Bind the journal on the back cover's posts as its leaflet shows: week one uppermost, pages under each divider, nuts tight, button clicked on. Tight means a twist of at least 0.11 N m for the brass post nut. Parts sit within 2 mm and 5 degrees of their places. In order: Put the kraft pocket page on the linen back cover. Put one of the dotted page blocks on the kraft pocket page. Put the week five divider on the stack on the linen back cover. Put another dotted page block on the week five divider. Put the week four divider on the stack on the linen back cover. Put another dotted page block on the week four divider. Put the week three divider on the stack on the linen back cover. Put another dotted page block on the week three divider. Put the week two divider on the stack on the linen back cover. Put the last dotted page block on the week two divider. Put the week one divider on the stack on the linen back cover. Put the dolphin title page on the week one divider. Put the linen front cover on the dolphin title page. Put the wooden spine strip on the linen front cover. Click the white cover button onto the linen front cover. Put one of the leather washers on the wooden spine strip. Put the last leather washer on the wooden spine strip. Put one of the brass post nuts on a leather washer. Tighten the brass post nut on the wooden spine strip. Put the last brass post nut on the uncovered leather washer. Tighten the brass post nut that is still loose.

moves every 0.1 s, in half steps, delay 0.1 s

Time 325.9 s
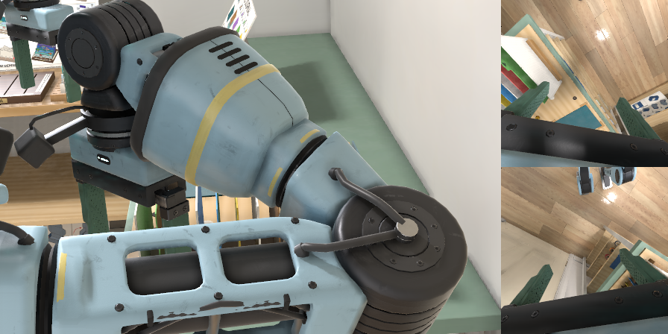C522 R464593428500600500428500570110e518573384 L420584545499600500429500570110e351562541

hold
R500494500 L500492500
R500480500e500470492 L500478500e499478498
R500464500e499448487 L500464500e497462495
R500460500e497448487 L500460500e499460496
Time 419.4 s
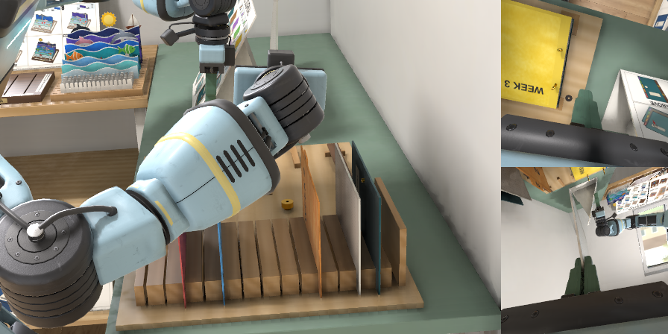C522 R500575527502508600401486503002e440592424 L473625643490600499496500600000e414565685

R435510552524514527500e466528489
R435514552524514527500e468526490
R435518552522514526500
R435522552522514526500
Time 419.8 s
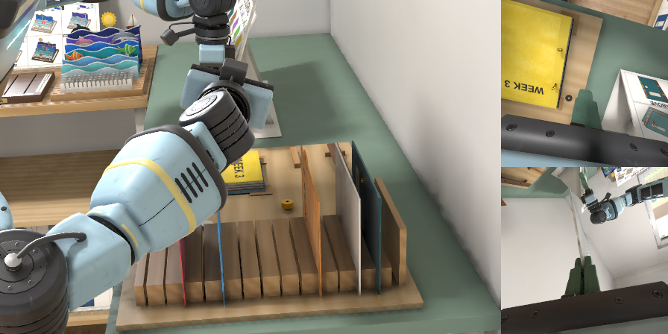C522 R486577538513492599407465509002e434598422 L473625643490600499496500600000e414565685

R438524550522516526500
R439526553520516528500
R441526555518516527500e517512523
R444530556517516529500e519532540
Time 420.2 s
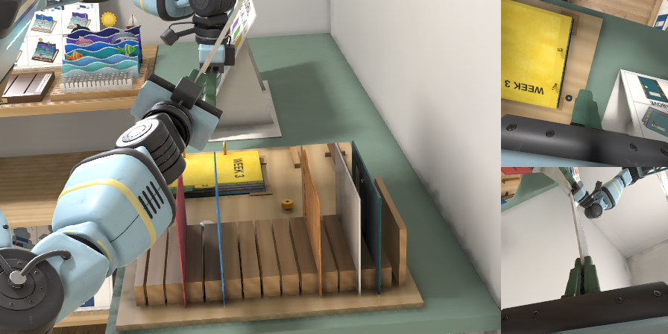C522 R472582550528481594418444513002e434602425 L473625643490600499496500600000e414565685

R448538557517516531500e510554556
R454544558515516531500e497570569
R460550558513516530500e480580579
R469558558511516532500
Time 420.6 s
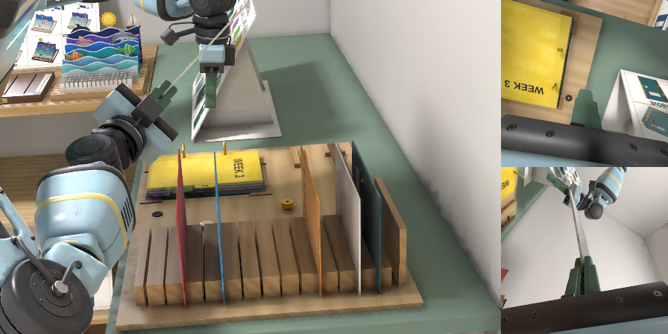C522 R460591562544479587435425515002e433617440 L473625643490600499496500600000e414565685

R475564558511516532500
R479568559511516532500
R483570558510516534500
R488570557510516534500
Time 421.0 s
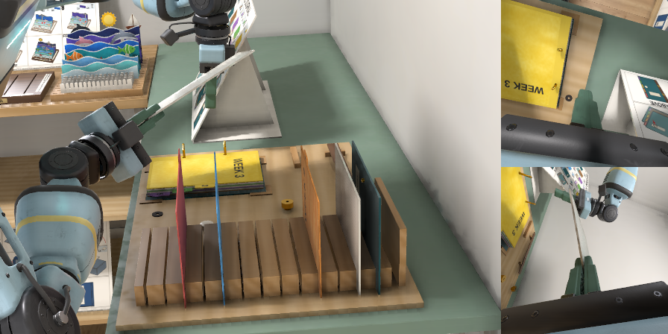C522 R455605575559485579457411515002e421632458 L473625643490600499496500600000e414565685

R490570555510516534500
R491568553508516533500
R491566553508516533500
R493564552508516533500
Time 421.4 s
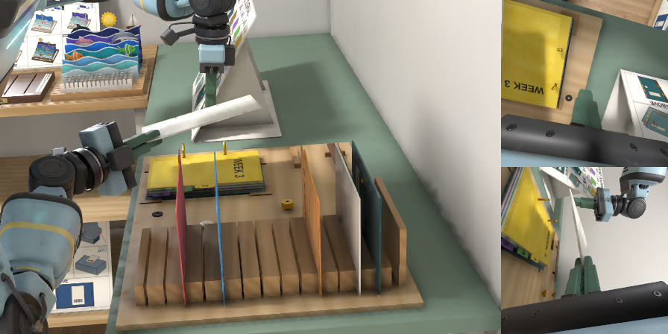C522 R452620587571497571483402513002e408640475 L473625643490600499496500600000e414565685

R496558547507514531500
R497536528505508520500
R498512510
hold
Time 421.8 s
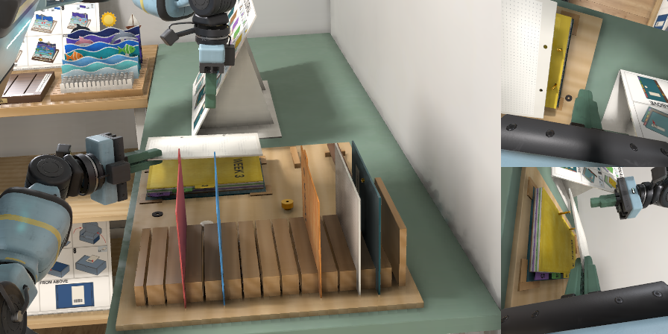C522 R451630595576508564503400509002e401641484 L473625643490600499496500600000e414565685

hold
R500504515497500497500
R499510529495500497500
R499512520
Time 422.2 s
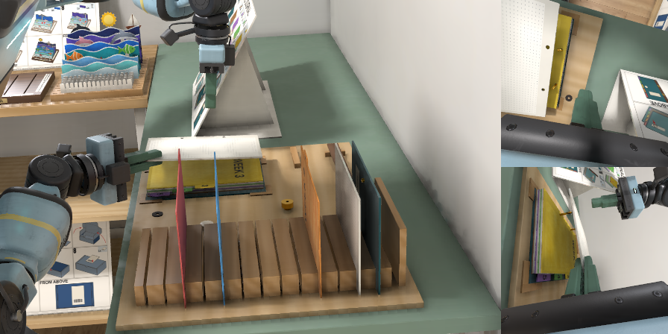C522 R451630597576508564502401510002e401641487 L473625643490600499496500600000e414565685

R500512506
R500512500
R500512498
R500514500497500497500
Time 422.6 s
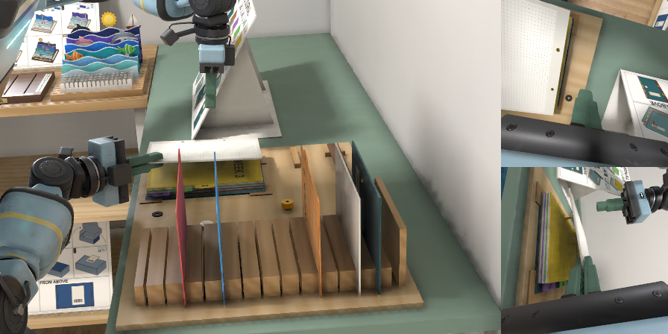C522 R451633599576508564501401511002e401641487 L473625643490600499496500600000e414565685

R500516500493500496500
R500516502491500496500
R500514502492498498500
R500508502
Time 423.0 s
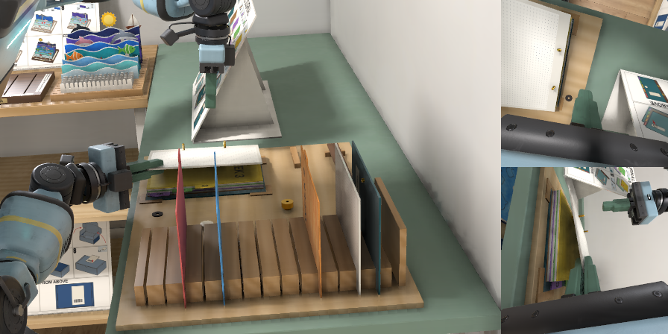C522 R451637600576510564499401517002e401641487 L473625643490600499496500600000e414565685

R500504500498500500500
hold
hold
R500500500500500500519
